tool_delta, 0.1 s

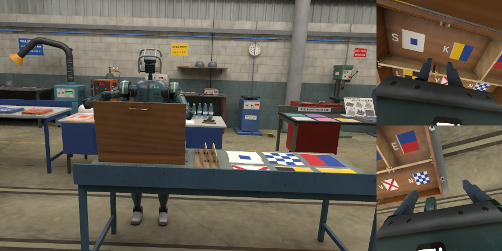R -616 433 2135, 0 100 1, -100 0 0, 110. L -213 528 1991, -1 100 -1, -100 -1 1, 36. Base. Camera 663, 1 20 98, 100 -3 0

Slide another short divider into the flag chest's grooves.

R500500500 L499453499500500500500
